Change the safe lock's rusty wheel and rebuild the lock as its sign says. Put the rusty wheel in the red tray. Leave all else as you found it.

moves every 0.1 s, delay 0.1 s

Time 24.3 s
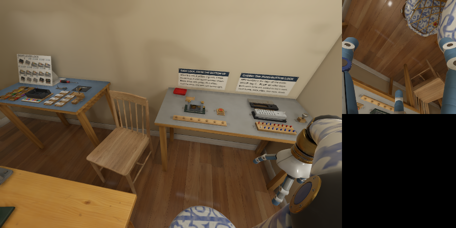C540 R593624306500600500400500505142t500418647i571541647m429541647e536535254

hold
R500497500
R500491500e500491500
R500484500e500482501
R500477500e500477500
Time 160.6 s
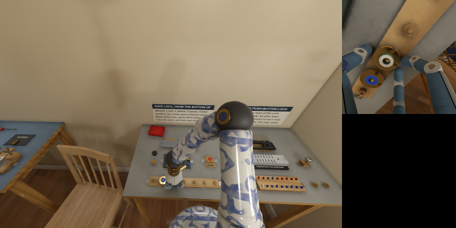C540 R504697334502600500506499400042t500441647i512507646m488506645e542564321

Ri503502500m496503501
Ri504502501
Ri504502501m496502501
Ri503502501
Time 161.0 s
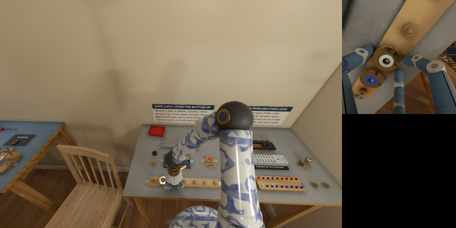C540 R504697334502600500506499400047t500442647i516509646m484509646e542564321

R500499500
R500494500
R500486500
R500477500
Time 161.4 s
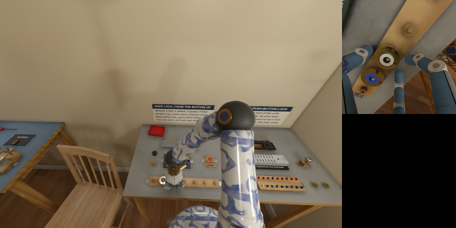C540 R504695334502600500506499400050t500442647i518510647m482510647e543564320

R501470502
R501470506500499501500
R501474511
R502480517
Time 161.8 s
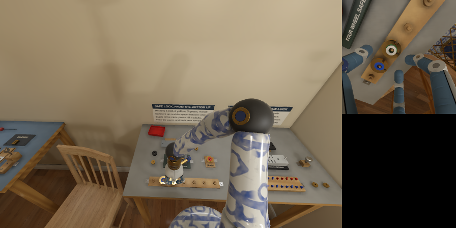C540 R504683336501600500507500400050t500442647i518510647m482510647e548557314

R502485523
R503492530
R504496536
R504499543
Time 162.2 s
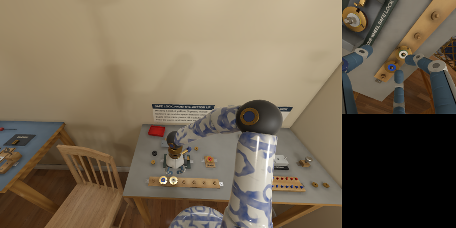C540 R506678346501600499507499400050t500442647i518510647m482510647e552558313

R504500547501500500500
R504502540
R503504531
R502512518e502516512
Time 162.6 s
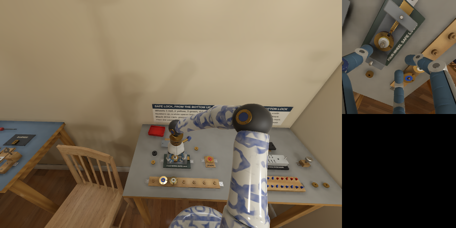C540 R507678362501600499507499400050t500442647i518510647m482510647e555566320

R501521509
R500527503
R499529501
R500523499
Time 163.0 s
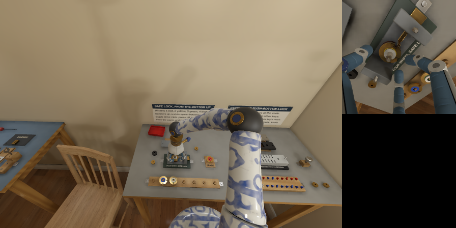C540 R508686368501600500507500400050t500442647i518510647m482510647e554573326

R500514499
hold
R500501500
hold
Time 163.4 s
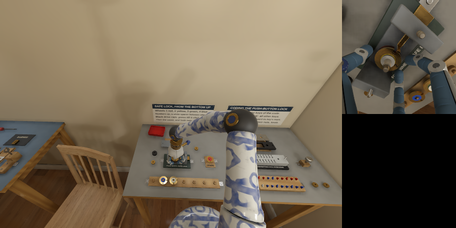C540 R508693368501600500507500400050t500442647i518510647m482510647e553576328

R500500500
Rt500505500i497498500m503499500
Rt500507500i496497500m505497500
Ri495497500
Rt500505500i495497500m505497500
Rt500505500i495497500m505497500
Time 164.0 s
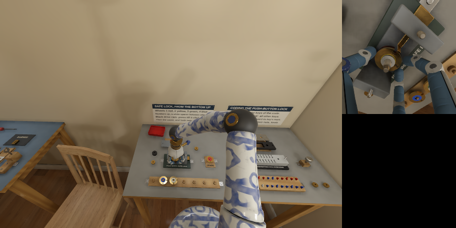C540 R508693368501600500507500400040t500448647i514508647m486508647e553576328

Rt500505500i495497500m505497500
Rt500501500i499500499m505497499
Rt500503499i496497497m504498497
Rt500507499i492495495m508496495
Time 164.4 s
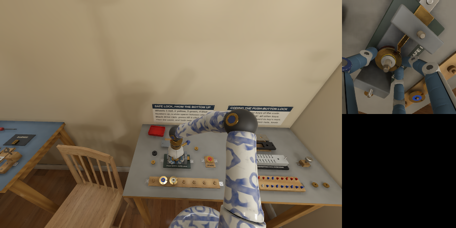C540 R508693368501600500507500400034t500450647i511507647m490506648e553576328

Rt500511499i489493494m509494494
Rt500511499
Ri493493495
Ri495493496m506493496
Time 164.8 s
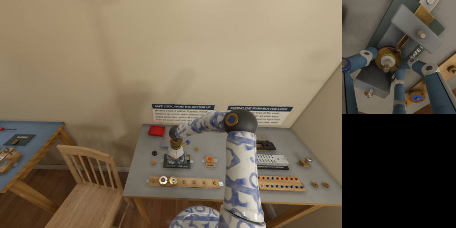C540 R508693368501600500507500400029t500451646i507506645m492506646e553576328

Ri495492496
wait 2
R500497500
R500493500i496492496
R501485500
